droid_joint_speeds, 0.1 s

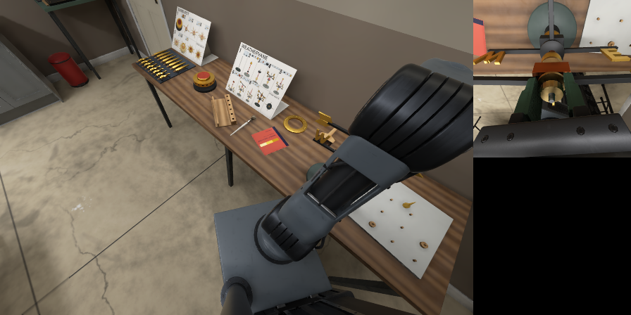R joints 61 11 105 0 64 169, 263 -361 338, 0 0 -100, -76 -65 0, 33. Torso joints 533. Base. Camera 8 151 786, 52 -12 -84, -22 -98 0

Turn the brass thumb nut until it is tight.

[0.01, -0.01, 0.02, 0.00, -0.01, -0.15, 0.54, 0.000, 0.000, 0.000, 0.00]
